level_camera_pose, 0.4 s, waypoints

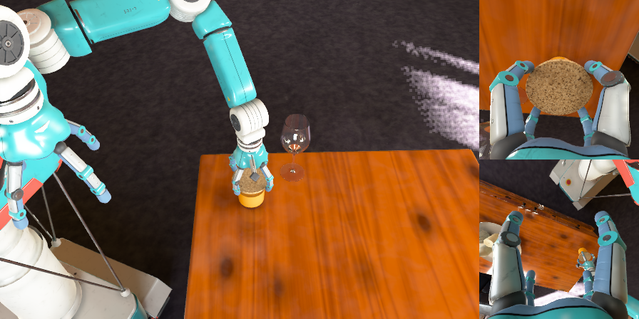R -260 406 341, 0 100 0, 40 0 92, 126, tips 0 -73 123, 72 0 123, 0 72 123, -72 0 123. L -1 809 668, 0 100 0, -63 0 -78, 98, tips 0 56 124, 55 0 123, 0 -55 123, -55 0 123. Camera 908, -3 74 67, 100 4 0
R435602335500600500540500592126t500500500i500500500m500500500r500500500 L500702417500600500437500422098t500500500i500500500m500500500r500500500

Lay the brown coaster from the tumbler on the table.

L500702417500600500437500422081t500496501i485500500m500515500r515500500
